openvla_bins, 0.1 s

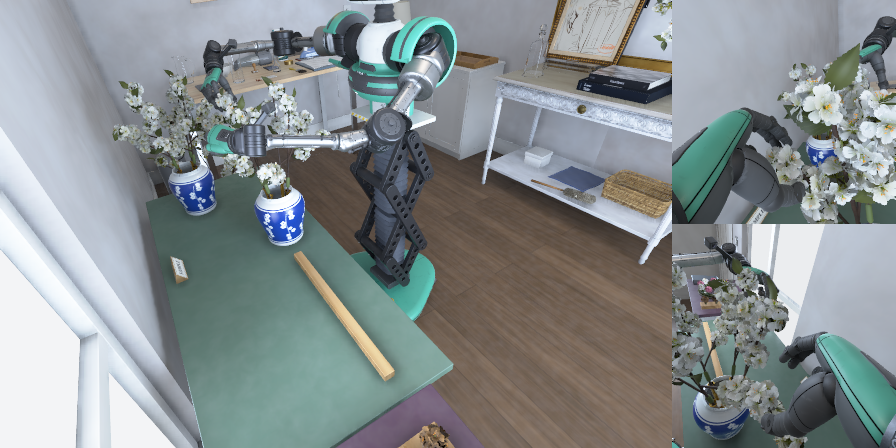R -369 -410 1197, 47 84 26, -29 43 -86, 68, tips 15 5 124, 23 88 126, 6 88 126, -10 40 66, -21 39 59. L -303 -216 982, -16 18 97, 89 46 6, 48, tips 17 -13 124, 24 -74 125, 6 -79 125, -10 -40 61, -21 -40 55. Base. Camera 1591, -9 -80 -60

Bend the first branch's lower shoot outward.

128 128 128 128 128 128 181 128 128 128 128 128 128 128 128 128 128 128 128 128 128 128 125 137 127 125 126 121 87 128 128 128 128 128 128 128 128 128 128 128 128 128 127 127 128 128 128
